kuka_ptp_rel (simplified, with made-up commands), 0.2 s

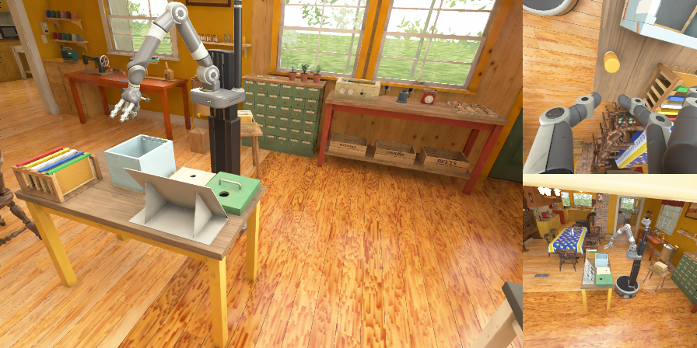R joints 15 22 -5 121 -24 26 -31, 540 -210 289, 20 -22 -95, 93 36 11, 28, tips 0 -27 176, 30 125 157, 0 24 178, -30 125 157. Torso joints 863. Base. Camera 1518 1309 844, -75 -44 -49, -53 85 4

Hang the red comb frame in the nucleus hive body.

PTP_REL {A1 -1.80, A2 3.58, A3 -2.59, A4 -6.99, A5 2.12, A6 7.62, A7 7.05}
GRIP(28.2)
